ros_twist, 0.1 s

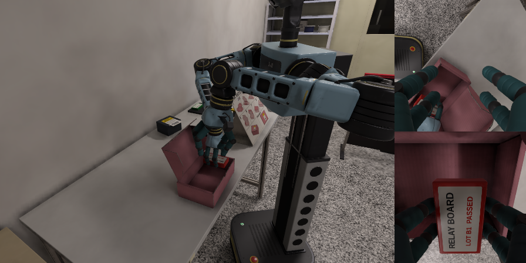R 343 59 928, 0 0 -100, -54 -84 0, 51, tips 18 -34 131, 19 34 131, -19 33 131, -19 -34 131. L 396 299 1145, 21 0 -98, 97 11 21, 52, tips 19 34 131, 19 -34 131, -19 -34 131, -19 34 131. Base. Camera 474 841 1501, -7 -88 -48, -99 10 -5

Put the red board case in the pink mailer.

right_twist: {linear: {x: 0.021, y: -0.020, z: -0.317}, angular: {x: 0.00, y: 0.00, z: 0.00}}
right_gripper: {position: 0.036}
right_thumb: {thumb_x: 0.000, thumb_y: 0.000, thumb_z: 0.000}
right_index: {index_x: 0.000, index_y: 0.000, index_z: 0.000}
right_middle: {middle_x: 0.000, middle_y: 0.000, middle_z: 0.000}
right_ring: {ring_x: 0.000, ring_y: 0.000, ring_z: 0.000}
left_twist: {linear: {x: 0.000, y: 0.000, z: 0.000}, angular: {x: 0.00, y: 0.00, z: 0.00}}
left_gripper: {position: 0.053}
left_thumb: {thumb_x: 0.000, thumb_y: 0.000, thumb_z: 0.000}
left_index: {index_x: 0.000, index_y: 0.000, index_z: 0.000}
left_middle: {middle_x: 0.000, middle_y: 0.000, middle_z: 0.000}
left_ring: {ring_x: 0.000, ring_y: 0.000, ring_z: 0.000}
cmd_vel: {linear: {x: 0.000, y: 0.000}, angular: {z: 0.00}}
